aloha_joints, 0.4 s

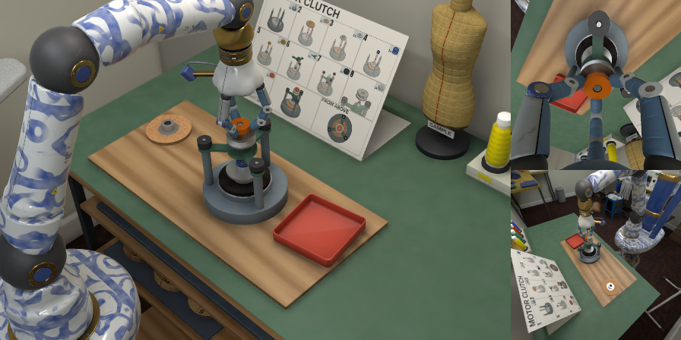R joints 10 18 11 88 -3 74 -10, 518 -15 995, 0 0 -100, 98 19 0, 33, tips 0 -24 146, 24 14 147, -18 11 145. Torso joints 427. Base. Camera -227 -881 1872, 50 56 -66, 71 -70 -5
[0.181, 0.306, 0.191, 1.539, -0.061, 1.298, -0.169, 0.23, 0.000, -0.024, 0.146, 0.024, 0.014, 0.147, -0.018, 0.011, 0.145, 0.427, 0.000, 0.000, 0.000]

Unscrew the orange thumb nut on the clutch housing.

[0.277, 0.309, 0.320, 1.542, -0.095, 1.306, -1.026, 0.13, 0.000, -0.013, 0.141, 0.011, -0.005, 0.137, -0.005, 0.012, 0.140, 0.427, 0.000, 0.000, 0.001]
